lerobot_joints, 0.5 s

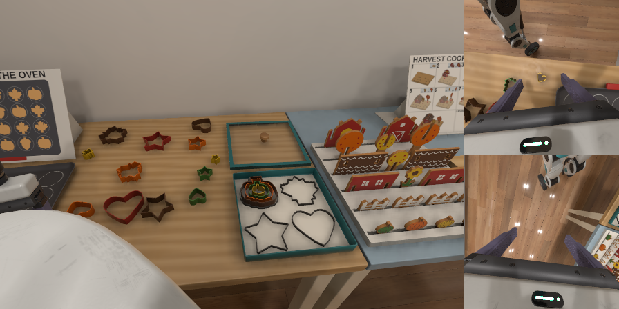R joints 155 78 -118 118 -61 115 -102, 300 -369 324, 0 0 -100, 56 83 0, 128. L joints 90 143 -101 119 -87 92 -144, 42 524 67, -13 -21 -97, -87 50 0, 102. Torso joints 400. Base. Head 40 40. Camera 135 55 528, 58 49 -64, 65 -76 0
{"right_j1.pos": 154.8, "right_j2.pos": 77.7, "right_j3.pos": -117.8, "right_j4.pos": 117.8, "right_j5.pos": -60.8, "right_j6.pos": 115.2, "right_j7.pos": -102.3, "right_grip.pos": 100, "left_j1.pos": 89.7, "left_j2.pos": 143.5, "left_j3.pos": -101.2, "left_j4.pos": 119.2, "left_j5.pos": -87.0, "left_j6.pos": 91.6, "left_j7.pos": -144.5, "left_grip.pos": 80, "t1.pos": 399.6, "forward.pos": 0.0, "left.pos": 0.0, "turn_left.pos": 0.0, "pan.pos": 40.2, "tilt.pos": 40.1}

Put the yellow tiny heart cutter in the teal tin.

{"right_j1.pos": 154.7, "right_j2.pos": 77.8, "right_j3.pos": -117.8, "right_j4.pos": 117.9, "right_j5.pos": -60.9, "right_j6.pos": 115.1, "right_j7.pos": -102.3, "right_grip.pos": 100, "left_j1.pos": 89.4, "left_j2.pos": 143.5, "left_j3.pos": -102.3, "left_j4.pos": 119.3, "left_j5.pos": -87.5, "left_j6.pos": 90.4, "left_j7.pos": -144.4, "left_grip.pos": 52, "t1.pos": 400.5, "forward.pos": 0.0, "left.pos": -0.1, "turn_left.pos": 0.0, "pan.pos": 40.1, "tilt.pos": 40.1}
